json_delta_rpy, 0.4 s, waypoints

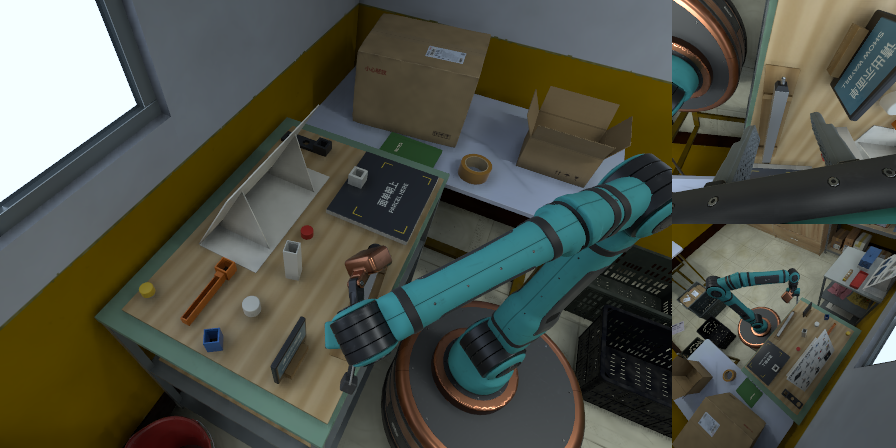R 395 275 159, 18 -34 -92, 88 48 0, 59. Base. Camera 297 618 959, 25 -58 -78, -90 -43 4

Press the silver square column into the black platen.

{"arm": {"position": {"x": 23.8, "y": -102.1, "z": -75.9}, "rotation": {"roll": -9.8, "pitch": -5.2, "yaw": -22.6}}, "base": {"forward": 0.2, "left": 0.1, "turn_left": 0.0}}
